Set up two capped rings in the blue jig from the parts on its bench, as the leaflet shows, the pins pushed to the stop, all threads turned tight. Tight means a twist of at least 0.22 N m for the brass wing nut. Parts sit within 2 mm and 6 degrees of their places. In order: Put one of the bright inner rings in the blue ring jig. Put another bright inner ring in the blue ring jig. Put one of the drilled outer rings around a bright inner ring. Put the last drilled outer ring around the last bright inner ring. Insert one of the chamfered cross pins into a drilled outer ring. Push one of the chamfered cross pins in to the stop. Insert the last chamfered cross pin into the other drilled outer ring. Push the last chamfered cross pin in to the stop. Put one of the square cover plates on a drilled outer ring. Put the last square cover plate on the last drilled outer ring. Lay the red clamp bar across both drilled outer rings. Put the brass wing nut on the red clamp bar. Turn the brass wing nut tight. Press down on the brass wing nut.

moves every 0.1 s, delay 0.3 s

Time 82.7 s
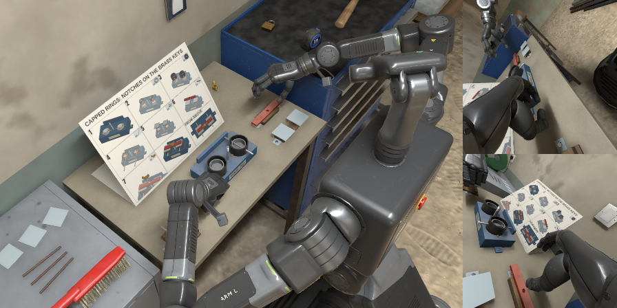C552 R534756512460591494410459486068t515505625i524588626m506589625r490540566l478539560e649701516 L488772418488598514436503423006t518468606i518438608m506456574r490460566l479461559e479735319

L472499463499500505500
L478499472500500504500
L485499481500500503500
L492499490
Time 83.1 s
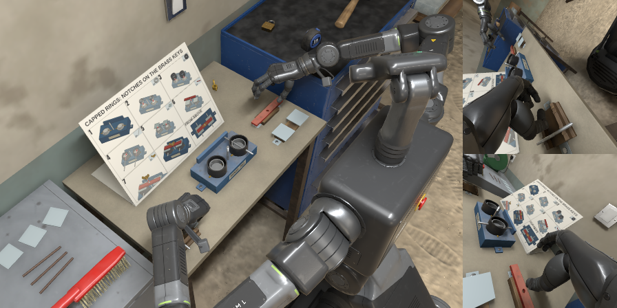C552 R534756512460591494410459486068t515505625i524588626m506589625r490540566l478539560e649701516 L475771402480597513436497423006t518468606i518438608m506456574r490460566l479461559e484721304

L497499496
hold
hold
hold
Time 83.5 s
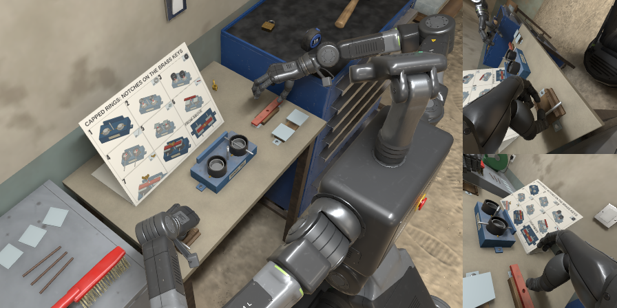C552 R534756512460591494410459486068t515505625i524588626m506589625r490540566l478539560e649701516 L471771396477597513436495423006t518468606i518438608m506456574r490460566l479461559e486716300

hold
L500500501
hold
L500500501
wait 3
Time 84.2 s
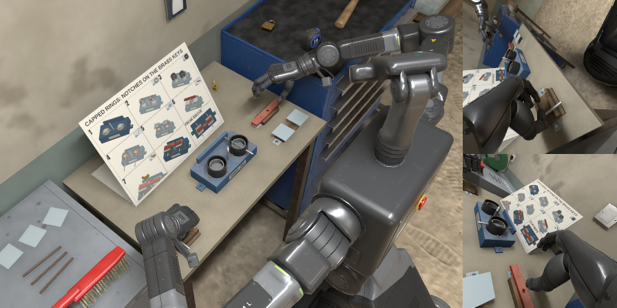C552 R534756512460591494410459486068t515505625i524588626m506589625r490540566l478539560e649701516 L471771397477597513436495423006t518468606i518438608m506456574r490460566l479461559e486716301

L499503501498500497500
L497505502496500493500
L495507504495499490500
L495508504494499489500
L495509504494500489500
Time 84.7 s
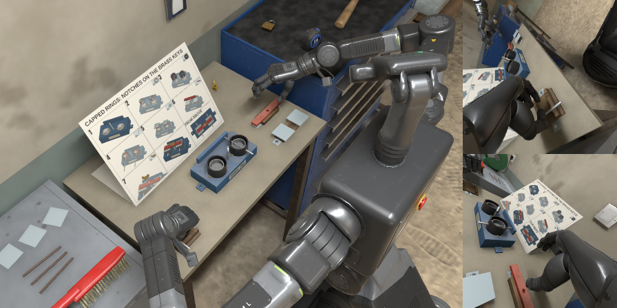C552 R534756512460591494410459486068t515505625i524588626m506589625r490540566l478539560e649701516 L471772397482598510436496423006t518468606i518438608m506456574r490460566l479461559e485719302

L495509503494500490500
L497512502496500493500
L498514501498499496500
L500515500
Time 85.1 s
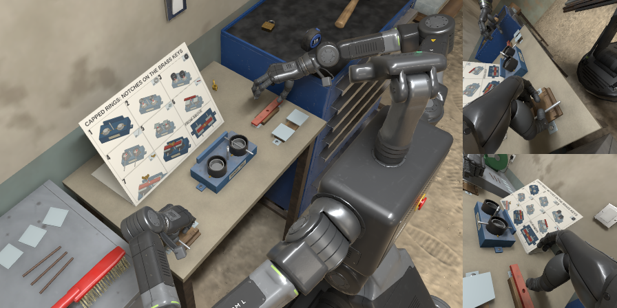C552 R534756512460591494410459486068t515505625i524588626m506589625r490540566l478539560e649701516 L469776398497600502436500423006t518468606i518438608m506456574r490460566l479461559e482727310

L500513500499500500500
L500508500
L500503500
hold
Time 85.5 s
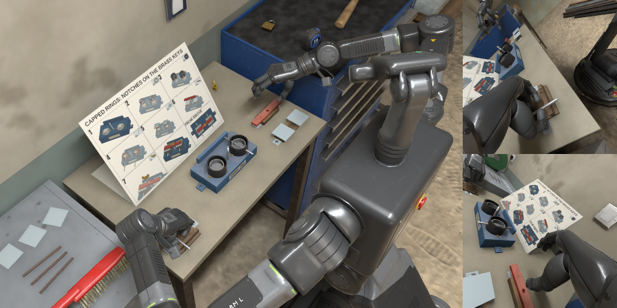C552 R534756512460591494410459486068t515505625i524588626m506589625r490540566l478539560e649701516 L469782398500600500437500423006t518468606i518438608m506456574r490460566l479461559e481730312

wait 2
Lt500495500i501505500
hold
Li500505500
Lt500503500i500505500
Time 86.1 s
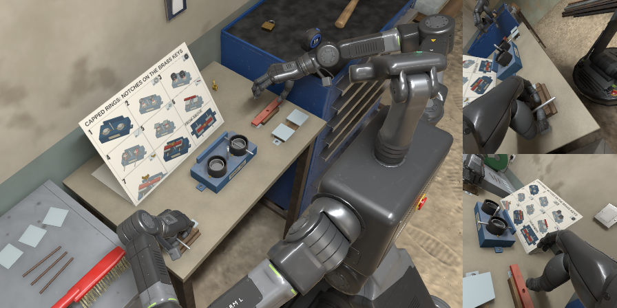C552 R534756512460591494410459486068t515505625i524588626m506589625r490540566l478539560e649701516 L469783398500600500437500423006t518468606i518438608m506456574r490460566l479461559e481731312

Lt500503500i500505500
Li501505499
Lt500499500i500502499r500500499
Lt501495498i501503497m500500498r500500498l500500498
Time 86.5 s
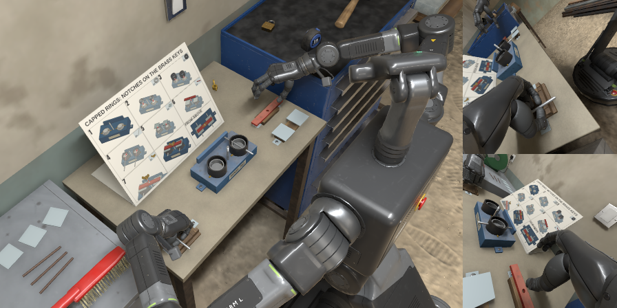C552 R534756512460591494410459486068t515505625i524588626m506589625r490540566l478539560e649701516 L469782398500600500437500423001t517466606i519444608m506457574r490460566l479461559e481731312

Lt501493497i501505497m500500497r500500497l501500497
Lt501496498i501503498m500500497r500500497
Lt500498500i500502500m500500497r500500497l501499497
Li500501500m500500497r500500497
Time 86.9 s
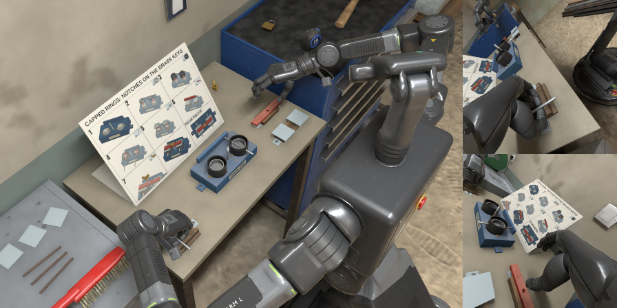C552 R534756512460591494410459486068t515505625i524588626m506589625r490540566l478539560e649701516 L469783398500600500437500423000t517465606i519447607m506456573r490460565l479461558e481731312

Lm500500497r500500497l500500498
Lt500497499i500502499m500500497l500500498
Lt500496499i500503499m500500497r499499498
L500499500m500499498l500499499
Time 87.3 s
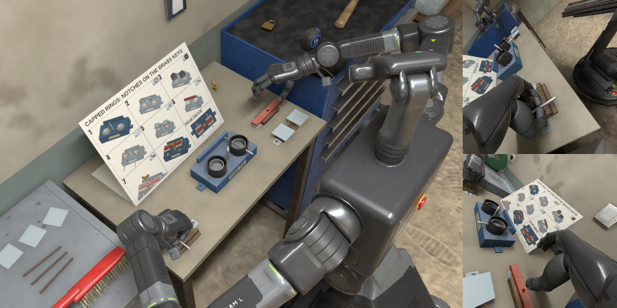C552 R534756512460591494410459486068t515505625i524588626m506589625r490540566l478539560e649701516 L469782398500600500437500423000t518465606i519448607m506456569r491460561l479460555e481731312

L501492500
L502485501r500499500
L508482506501500500500t501496498i501505497r500499499
L516486513502499499500t501498499i501503498
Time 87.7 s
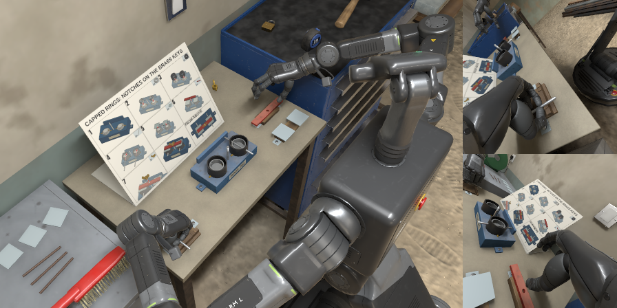C552 R534756512460591494410459486068t515505625i524588626m506589625r490540566l478539560e649701516 L469782398500600499437500423000t517464606i519448607m507456566r490459559l479460553e481731312

L528491522503499498500m500500501r500499500e497503506
L537494529503499497500t500498499r500500501l500500501
L543495534504499497500
L545495535504498496500
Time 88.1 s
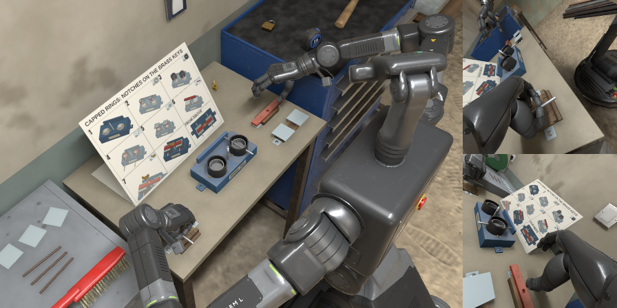C552 R534756512460591494410459486068t515505625i524588626m506589625r490540566l478539560e649701516 L473776402501600501437501422000t518464606i519448608m507455566r490458558l479459553e481730313

L545495534504498496500
L545495534504499496500
L545495535505499497500
L544496534505499497500
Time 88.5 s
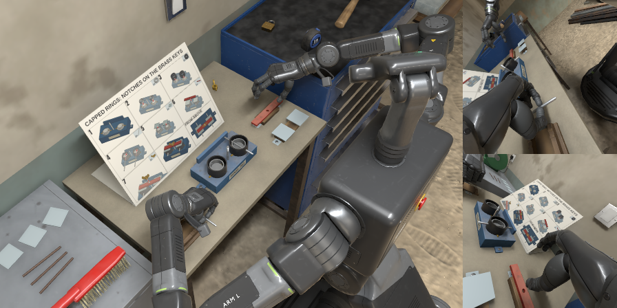C552 R534756512460591494410459486068t515505625i524588626m506589625r490540566l478539560e649701516 L491775415506600506439508421000t518464606i520448608m507455567r490459560l478459554e479737321

L540496531504498497500
L534497527503499497500
L519501520503499498500i500504498
L504505513i500503498
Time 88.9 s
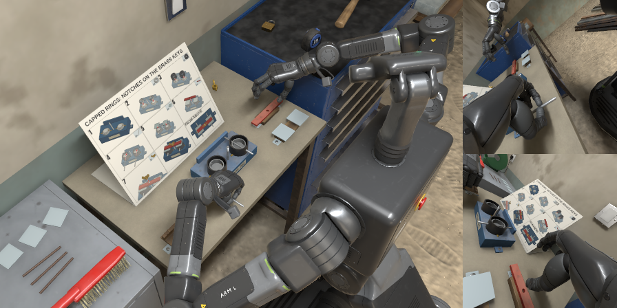C552 R534756512460591494410459486068t515505625i524588626m506589625r490540566l478539560e649701516 L509773430510599512441515421000t518464606i520448608m507455567r490459560l478459554e479746333

L498505506
hold
Lm500501501
hold
